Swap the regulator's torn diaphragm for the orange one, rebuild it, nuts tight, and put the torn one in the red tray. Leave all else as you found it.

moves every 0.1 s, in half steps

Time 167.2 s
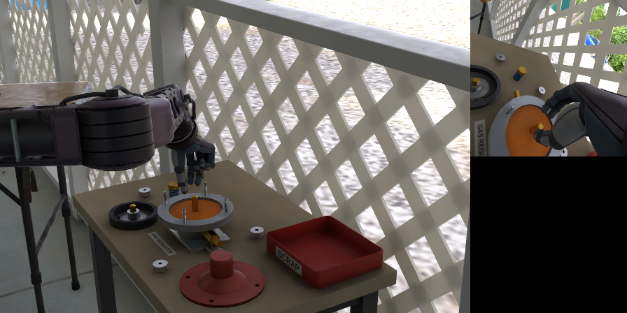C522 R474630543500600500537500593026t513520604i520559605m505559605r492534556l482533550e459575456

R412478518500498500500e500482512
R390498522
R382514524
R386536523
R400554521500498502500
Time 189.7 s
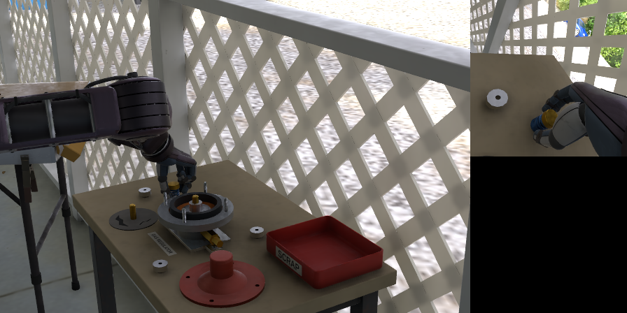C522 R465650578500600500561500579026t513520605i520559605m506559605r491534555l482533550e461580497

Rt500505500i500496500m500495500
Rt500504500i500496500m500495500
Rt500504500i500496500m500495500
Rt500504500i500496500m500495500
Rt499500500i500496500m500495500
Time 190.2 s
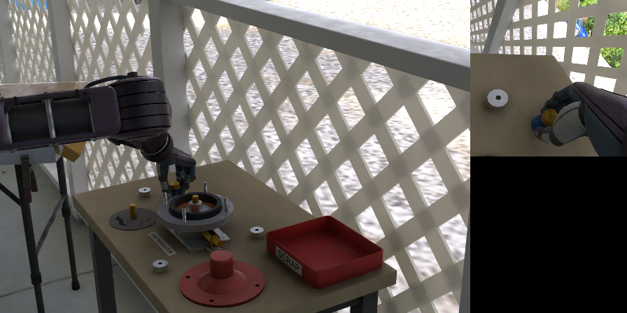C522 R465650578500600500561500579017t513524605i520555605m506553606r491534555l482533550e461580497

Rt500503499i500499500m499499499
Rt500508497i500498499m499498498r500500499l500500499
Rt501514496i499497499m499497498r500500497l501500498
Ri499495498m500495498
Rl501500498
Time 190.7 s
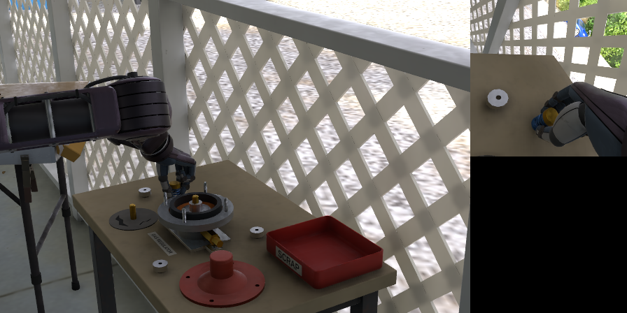C522 R465650578500600500561500579015t513526604i520555605m505553605r491534553l483533548e461580497

Ri499494498r500500498l501500498
Rr500500498
Rr500500498l500500498
hold
Rr500500498l500500498
hold
hold
Rr500501498l500501499
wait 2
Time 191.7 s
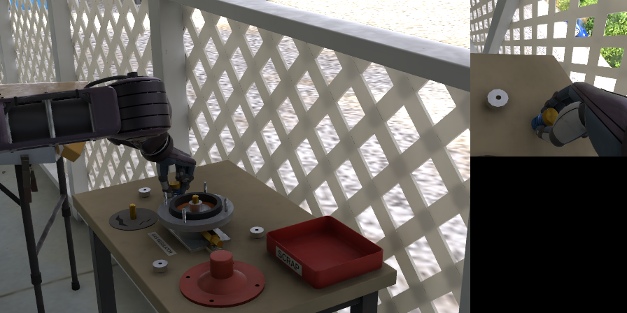C522 R465650578500600500561500579015t513526604i520555605m505553605r492535548l482533544e461580497

R498478498
R499454494e501466486
R505428481
R511414461
R521414437
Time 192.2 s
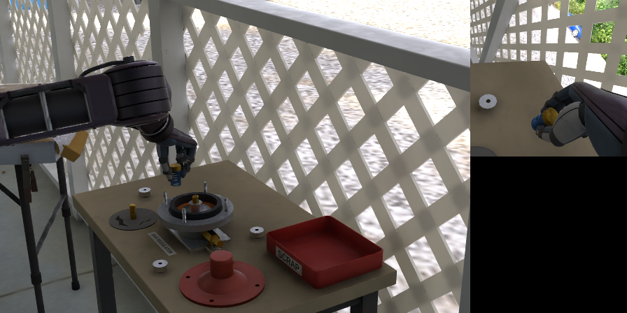C522 R466637573501600500561500579015t513526604i520555605m505553605r492535548l482534544e461573492

R527422418
R531438405
R534452396e495488385
R534472398e490500392
R530492409e487508407
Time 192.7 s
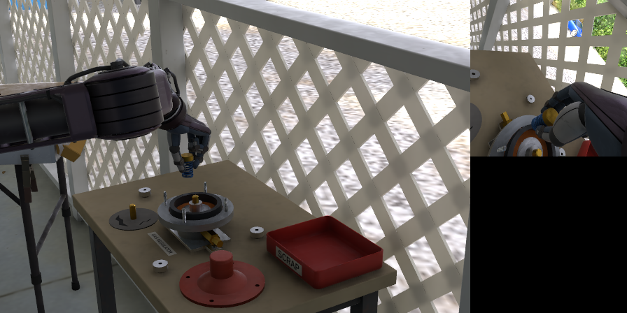C522 R474625550501600500561500579015t513526604i520555605m505553605r492535548l482534544e461569467

R523512435e490518435
R513522459
R505520483
hold
hold
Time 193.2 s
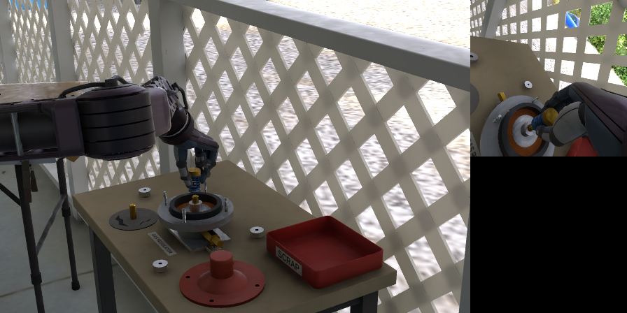C522 R477629542500600500561500579015t513526604i520555605m505553605r492535548l482534544e460572457

R498498500
hold
R498500498
R496504499
R496508499
R498512500
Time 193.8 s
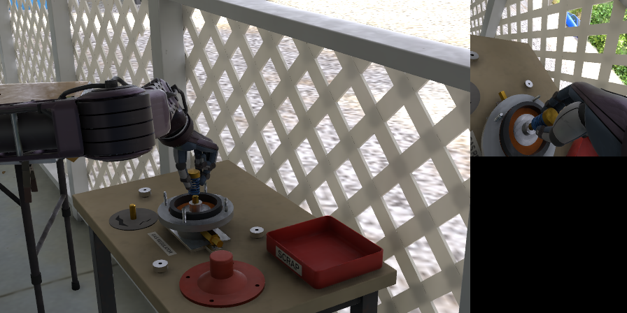C522 R477630542500600500561500579015t513526604i520555605m505553605r492535548l482534544e460572457

R498514500
R498516500
R498516500
R498514500
R498510500
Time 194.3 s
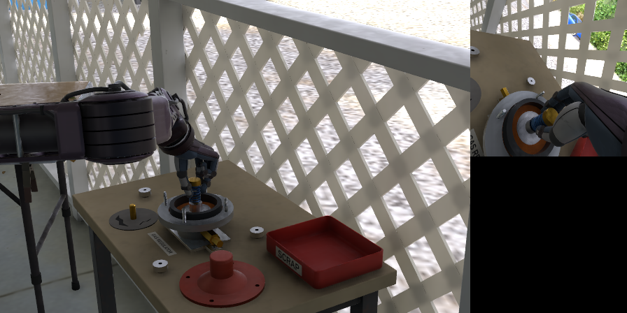C522 R477634542500600500561500579015t513526604i520555605m505553605r492535548l482534544e460574458

hold
hold
hold
R498500500t501505499i500497499m500497499
Rt500499500i500499500m500499500
Rt500498500i500502500m500502500
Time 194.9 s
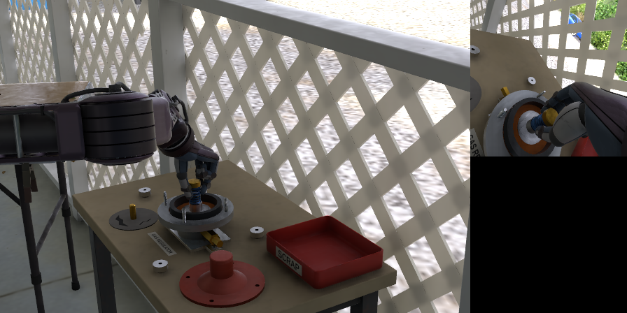C522 R477634542501600500561500579016t513525604i520555605m505553605r492535548l482534544e460574458

Rt500496500i500505500m500505500
Rt500492500i500509500m500510500r500500502l500500501
Rt500492500r500499503l500500503
Ri500504500
Rr500499505l500499505
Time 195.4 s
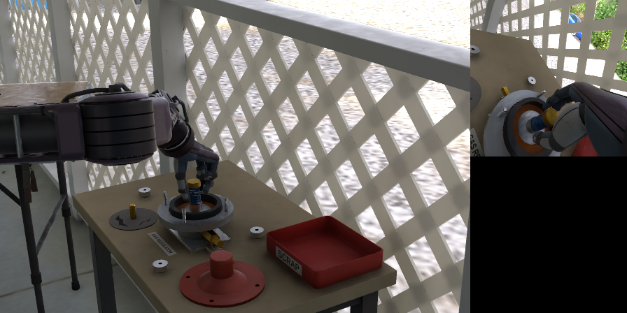C522 R477634542500600500561500579034t513517604i520564605m505563605r492534550l482533546e460574458

hold
hold
Rr500500502
hold
hold
R496480501t500492500i500507500m500507500
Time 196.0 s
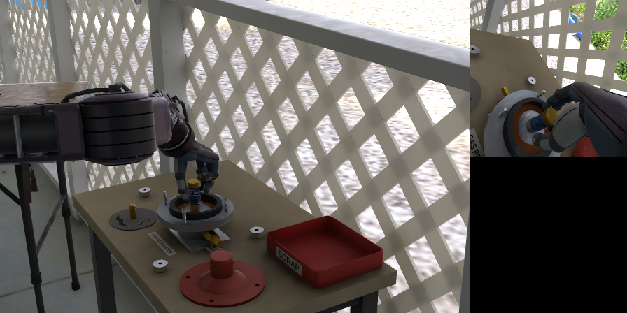C522 R477634542500600500561500579035t513515604i520564605m505563605r492533555l482533550e460574458

R496462501
R498446498500502500500m500506500
R500446490500506500500
R508458466500512500500
R517474438500518500500
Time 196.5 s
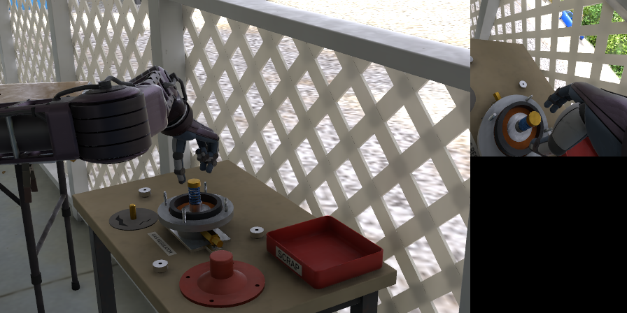C522 R478623538500600500565500576050t513508604i520570605m505570605r492533555l482533550e459572454

R524496408500524500500
R529510391500528500500
R529522385500532500500
R531528384500532500500
R530538389498532500500
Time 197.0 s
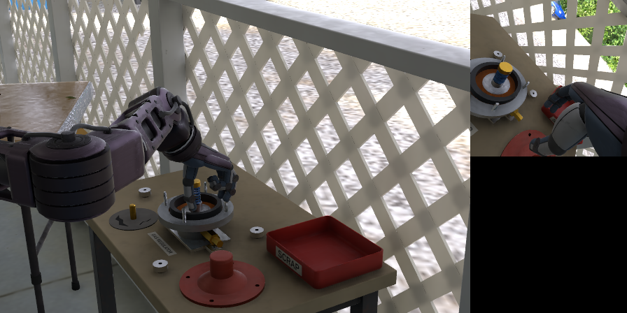C522 R486627512500600501581499558050t513508604i520570605m505570605r492533555l482533550e450581435

R527544395498530500500
R520550421498526500500
R511548451500518498500e475522474
R504532479e488514490
Re495510497
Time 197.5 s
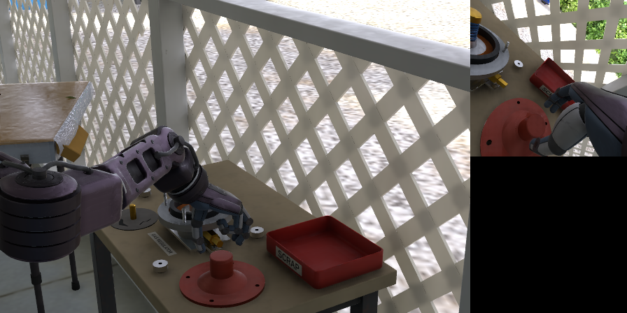C522 R489637498501600500590499545050t513508604i520570605m505570605r492533555l482533550e442588425

R500500502
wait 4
R498500502
hold
hold
R500516502
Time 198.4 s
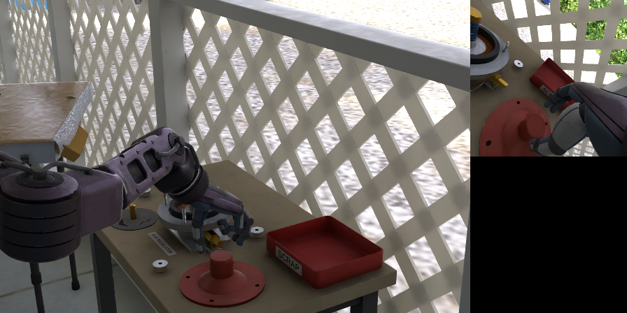C522 R490637498501600500589499545050t513508604i520570605m505570605r492533555l482533550e442588425

R500534502
R500542502
R498536502
R498522502
hold
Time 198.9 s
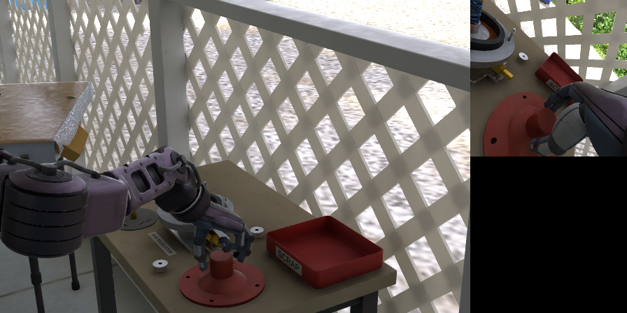C522 R490645498501600500589499545050t513508604i520570605m505570605r492533555l482533550e443587426

hold
hold
Rt500506500i500494500m500495500
hold
Rm500495500
Rt500505500i500495500m500495500
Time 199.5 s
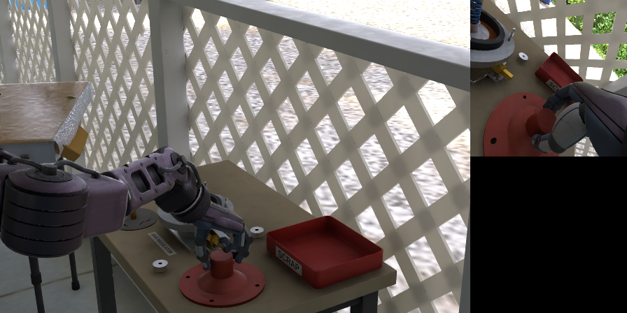C522 R490645498501600500589499545039t513513604i520565605m505565605r492533555l482533550e443587426

Rt500504500i500496500m500495500
Rt500504500i500496500m500495500
Rt500499500i500496500m500495500
Ri500498500m500499500
Rt500507499m500498499
Rt501516497i499496499m500495498r500500498l501501498
Rt501521496i499493499m500493498
Rt501518496m500492497r500500497
Rt501518496i499491498m500490497l500500498
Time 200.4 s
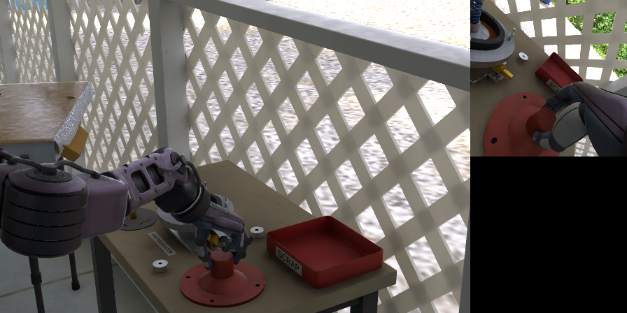C522 R490645498501600500589499545031t513517604i520560605m505561605r492533553l482533548e443587426

Rr500500498
Rr500500498l500500498
Rr500500498
hold
R498496500r500500498l500501498
R498480502
R497458505
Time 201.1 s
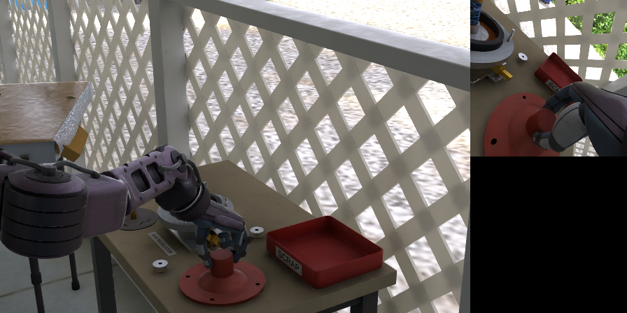C522 R490643498501600500590499545031t513516604i520560605m506560605r492533549l482534544e443587426

R496430511500500500500r500501499l500501499
R493414518
R490402532
R484402548500502500500
R479410565r499501499l500500499
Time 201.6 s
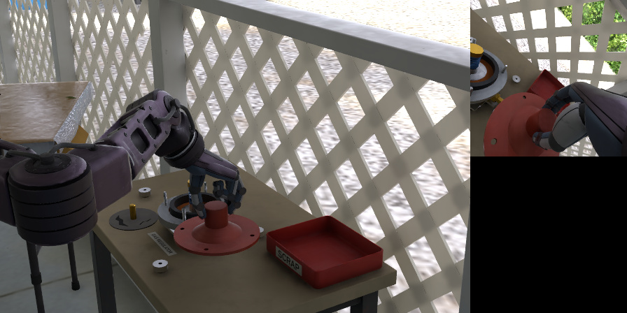C522 R488623505500600500590500544031t513516604i520560605m506560605r492534548l482535543e445584428

R478422579
R474438592
R472454599
R468470604e537440589
R468484604r500501499e529436592
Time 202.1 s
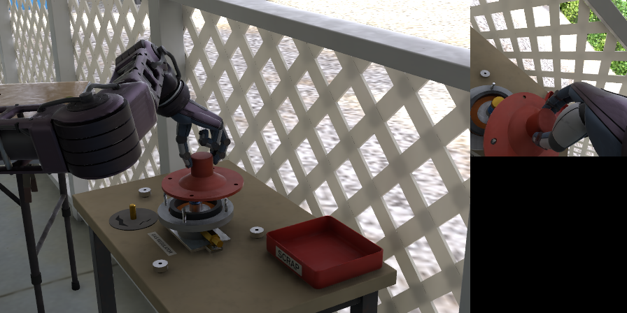C522 R482611527500600500590500544031t513516604i520560605m506560605r491535547l482535543e456572446

R471496597e521438590
R475510584e513454583
R482522558
R488526535
R493520516
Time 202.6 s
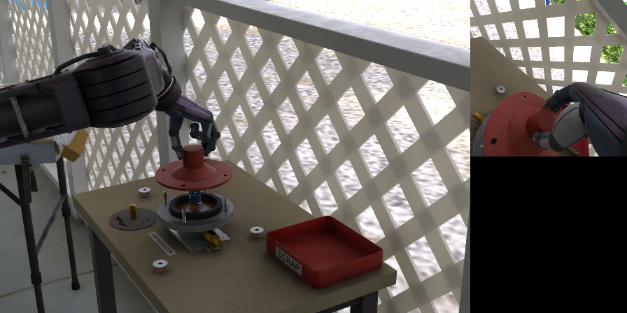C522 R478615542500600500590500544031t513516604i520560605m506560605r491536547l482535542e459563464

hold
hold
hold
hold
hold
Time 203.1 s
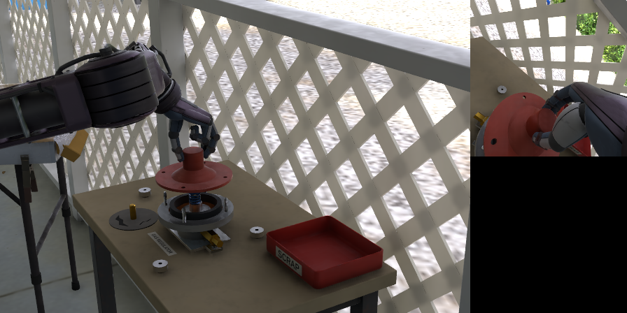C522 R477616543500600500590500544031t513516604i520560605m506560605r491536547l482535542e459564465

R496496499
hold
R496496499
R498496498
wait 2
R496500501500502500500
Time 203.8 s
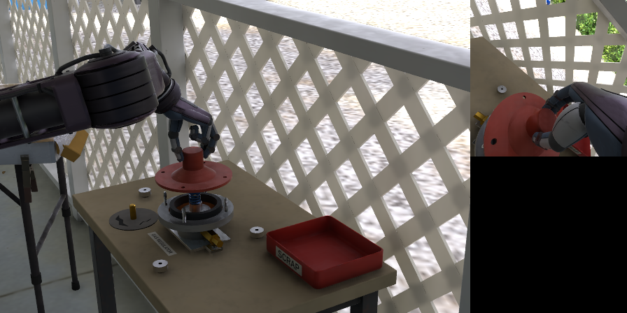C522 R477616542500600500590500544031t513516604i520560605m506560605r491536547l482535542e459564464

R496504501500504500500
R496514501
R498524500
R498532500
R498534500
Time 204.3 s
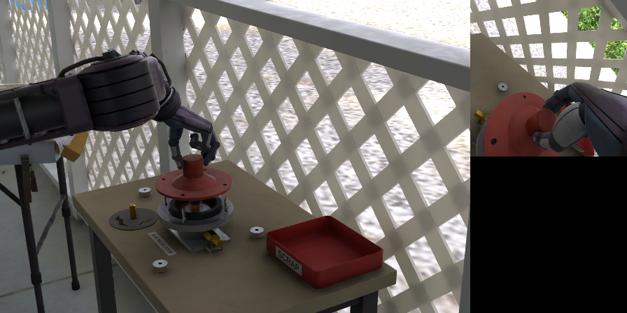C522 R477621543500600500591500542031t513516604i520560605m506560605r491536547l482535542e460565465

R498528500
R496522501
R496518501
R496516499
R498516498
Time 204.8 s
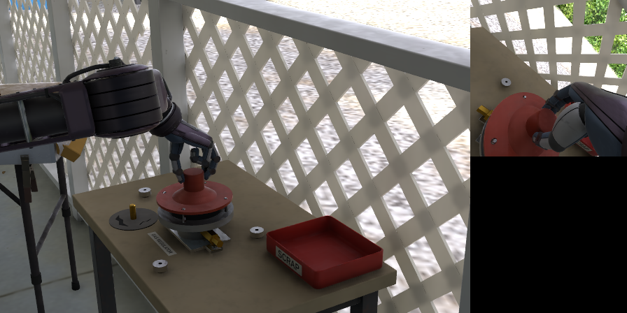C522 R477627543500600500591500542031t513516604i520560605m506560605r491536547l482535542e461568466

R498514500
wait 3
R498500498t501514497i499494499m499493498
Rt500505500i500498500m500498500
Rt500499500i500501500m500501500
Rt500497500i500503500m500503500
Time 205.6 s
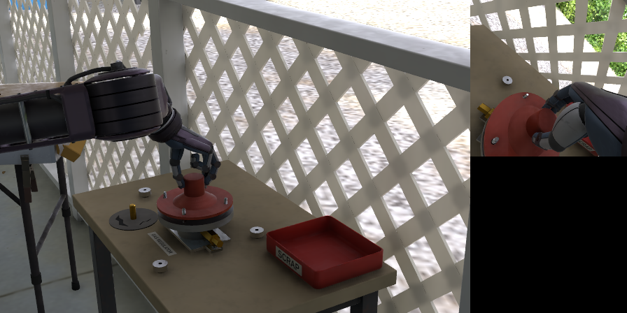C522 R477629543500600500591500542033t513515605i520561605m506561605r491536547l482535542e461569466

Rt500495500i500505500m500505500
Rt500491500i500510500m500510500r500500503l500499503
Rt500494500i500508500m500508500r500499503
Rm500505500r500498506l501498505
Ri500501500m500501500r500500504l500499502
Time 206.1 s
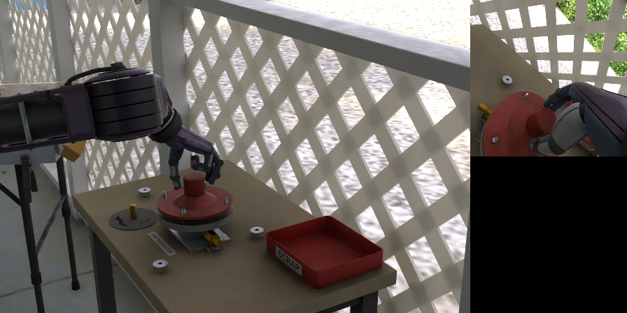C522 R477629542500600500591500542050t513508605i520571605m506571605r491535550l482534546e461569466

Rr500500503l501498503
Rr500500502l501499502
Rt500501500r500500502
Rl500500501
Rr500500501l500500501
hold
Rr500499501l500501501
R498488500
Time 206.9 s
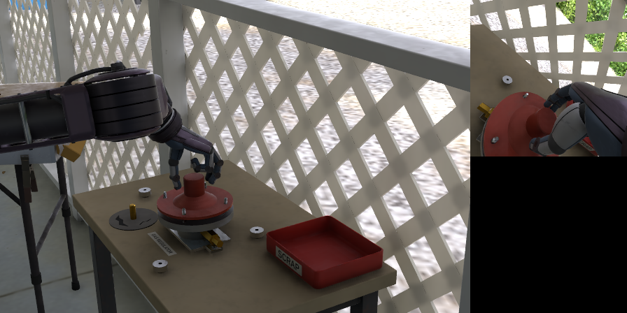C522 R477629542500600500591500542050t513508605i520571605m506571605r492534555l482533550e461569466

R498472500e496482499
R495460505500498500500
R492458510500494500500
R482472524500486500500
R471490542500478500500
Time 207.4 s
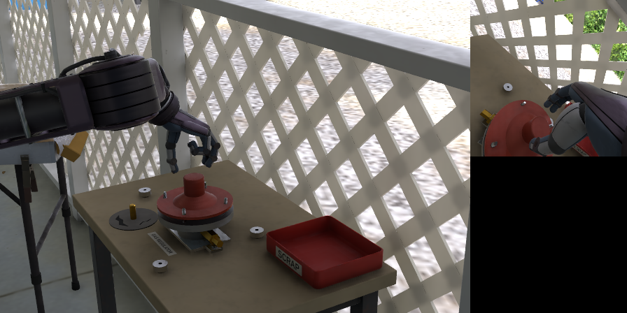C522 R475622545500600500588500547050t513508605i520571605m506571605r492534555l482533550e460565466

R456508561500468500500
R450520572500464500500
R449528577500460500500
R449534577500460500500e501504563
R449536575500460500500
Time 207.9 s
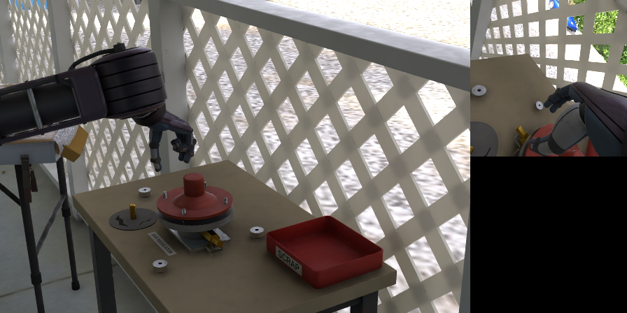C522 R464627562500600500570500572050t513508605i520571605m506571605r492534555l482533550e461566479

R448538573500460500500
R450540570500460500500
R452542570502460500500
R452544570502460500500e491520563
R454548568502460500500
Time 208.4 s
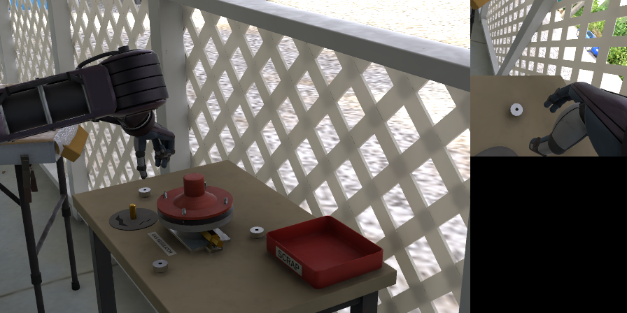C522 R453638579500600500542500591050t513508605i520571605m506571605r492534555l482533550e460570495

R460550556500464500500
R471552540500472500500
R482542522500482500500
R491522508502490500500
hold
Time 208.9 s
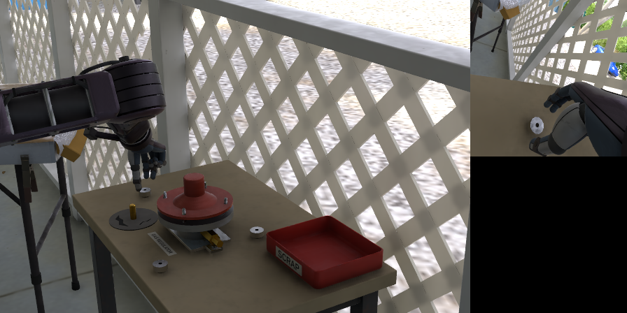C522 R448647587500600500525500597050t513508605i520571605m506571605r492534555l482533550e458576504

hold
R498498500
R498502500t500505500i500495500m500495500
R498512500
R498522500i500495500m500495500
R498528500t500504500i500496500m500496500
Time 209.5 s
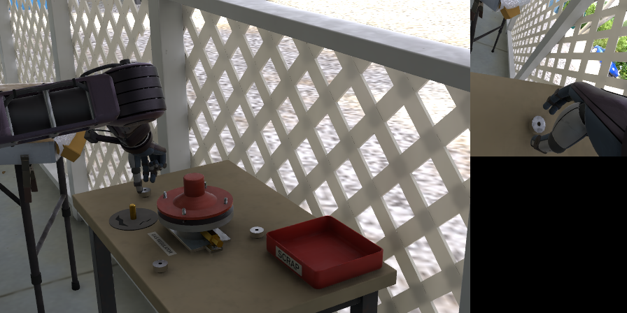C522 R448649587500600500525500597041t513512605i520566605m505566605r492534555l482533550e458578504

R498526500t500504500
R498516500t500502500
Rt500506499i499496499m500496499r500500499
Rt499500500i500499500m500499500r500501500
Rt500499500r500501500
Rt500498500i500502500r500500501
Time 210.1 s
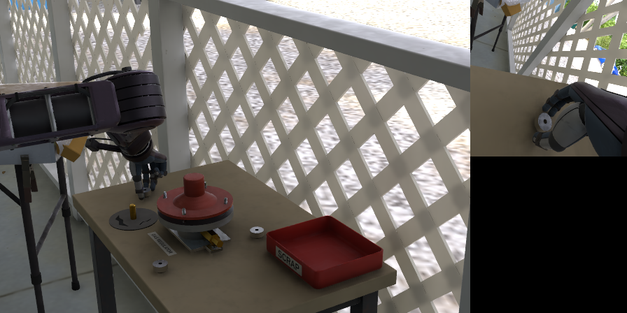C522 R448653587500600500525500597033t513516604i520562605m505562605r492534555l482533550e458580505

Rt500505500i500495500m500495500
R498498498t500505500
Rt500505500m500495500
Rt500504500i500495500m500495500
Rt500504500i500495500m500495500
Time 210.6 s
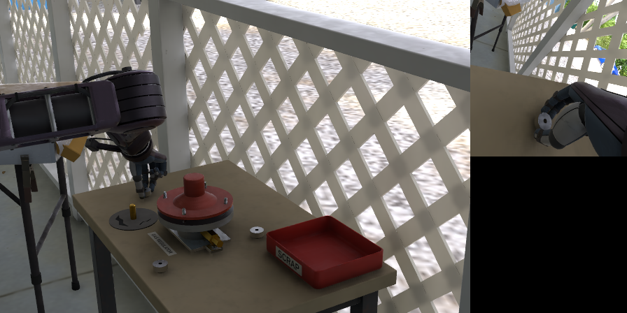C522 R448653587500600500525500597022t513522604i520556605m505556605r492534556l482533550e458580505

R496498501t500504500i500495500m500495500
Rt500499500i500500499m500494500
Rt500505499i499498499m500498499r500500499
Rt501510498i499496499m500497498r500500498l500500498
Rt501513497i499495499r500500497l501500498
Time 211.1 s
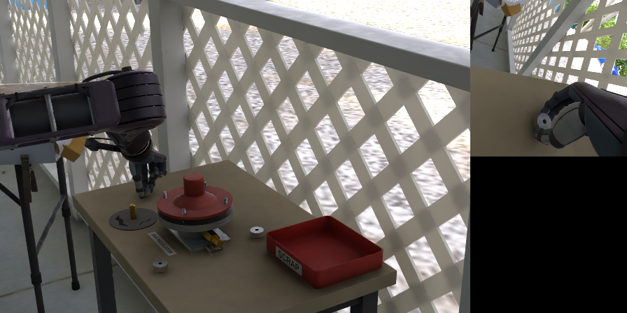C522 R448653587500600500525500597019t513522605i520555605m506553605r492534555l482533549e458580505

Rt501509497i500496499
Rt501509498i500494499m499496499r500500498l501500498
Rm499495498r500500498
Rr500500498l500500498
Rr500500498l500500498
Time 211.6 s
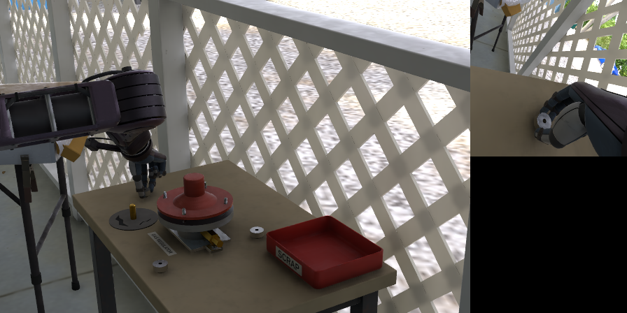C522 R448652587500600500525500597018t513523605i521554606m505553605r492534552l482533546e458580505

Rt501510498r500500498
Rr500500498l500500498
Rt501511497i498494498r500500498
Ri498493498r500501498l500501498
hold
hold
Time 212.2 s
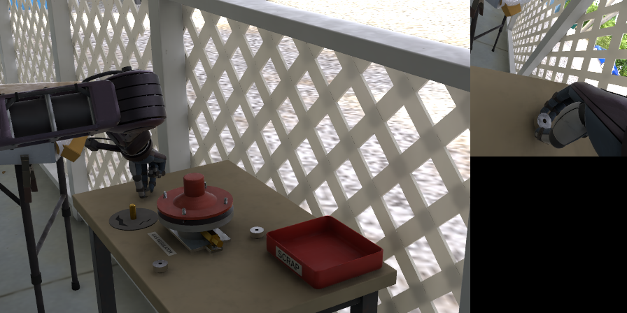C522 R448652587500600500525500597018t513523604i520554606m505553605r492534548l482534543e458580505

R501482494500504500500t501511497r500501499l500501499
R503464485500508500500t501512497e503470485
R512444465500516500500i499492498e510462464
R516436444500520500500r499501499e513456441
R525434426500524500500
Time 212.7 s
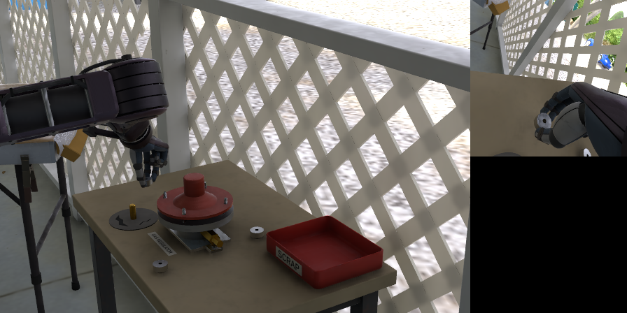C522 R451642579500600501535499594018t512523604i520554606m505553605r492535547l482535543e460574498

R527438418500526500500
R531442415498528500500
R530444411498528500500
R530450411498528500500
R530456411500526500500
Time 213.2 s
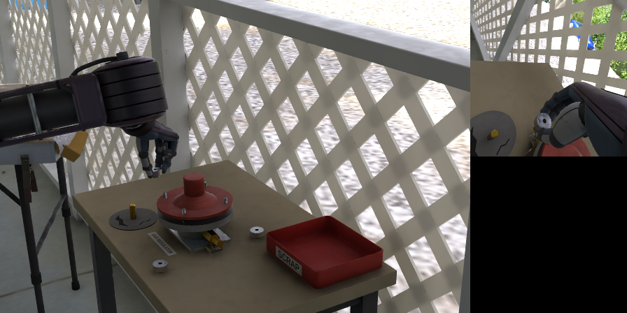C522 R459629558500600500556500583017t512523604i520554606m505553605r491536547l482535542e462568477

R526472422500522500500e493496418
R523486435498518500500e492498434
R513508461498512498500
R505522481
R501522496
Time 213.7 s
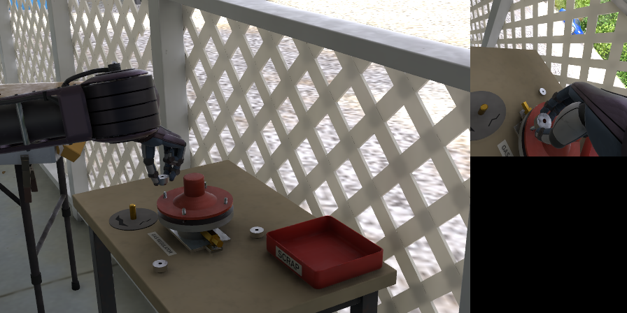C522 R463629547501600500564500577017t512523604i520554606m505553605r491536547l482535542e461569464

hold
R498502500500502500500
hold
hold
hold
R500502502i499491497m501497499
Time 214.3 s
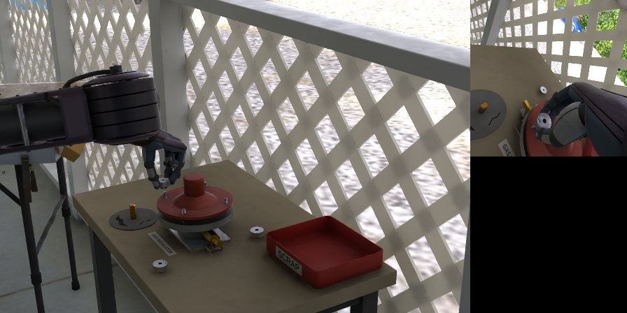C522 R463630547501600500565500576017t512523604i520554606m505553605r491536547l482535542e461570464

R500506502
R500510500
R498514500
R498516500
R498514500
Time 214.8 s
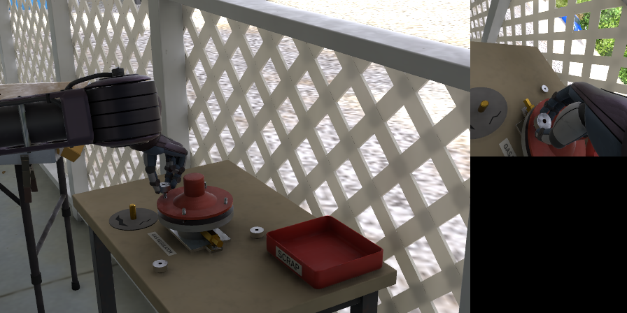C522 R463633547501600500565500576017t512523604i520554605m506553605r491536547l482535542e461571465

R498508500
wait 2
Rt503513497
hold
Rt502506499i499496499m500498500
Rt500500499i500500501m500499500
Rt500498500i500502500m500502500
Rt500496500i500504500m500504500
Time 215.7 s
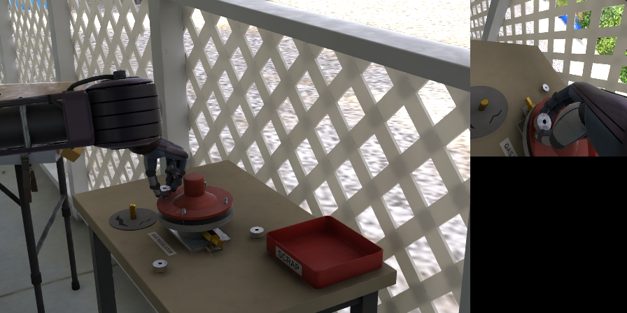C522 R463634547501600500565500576021t511521604i521555606m506554606r491536547l482535542e461571465

Rt500495500i500506499m500507499r500500501l500500501
R498500500t501496500m500506500r500498505l500498504
Rt501499500r500499504l500499503
Rl501498505
Ri499500500r501499503
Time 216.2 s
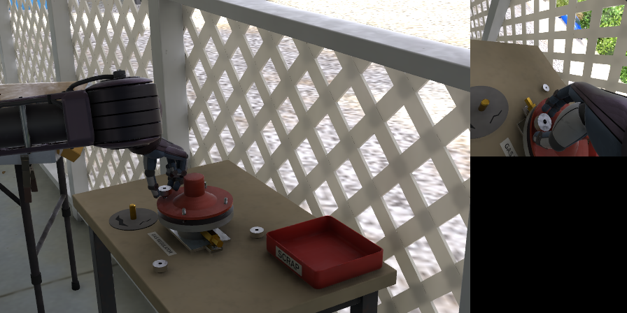C522 R463634547501600500565500576030t512518605i521561605m506561606r491534551l482533547e461572465

Rm499500500l501499503
Rr500499503
Rl500500501
Rl500500501
Rr500501501
R493498505493500493500
R487498508487500486500
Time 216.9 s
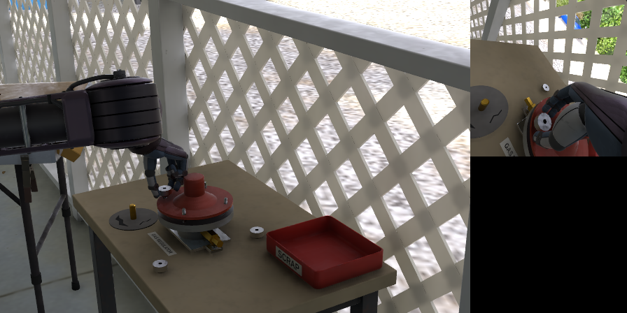C522 R463634547502600499565500576030t512518605i520560605m505561606r492534555l482532550e461571466

R484496513484498481500
R482498512484500481500
R470498503489500486500
R468500492
R500498467e498498466
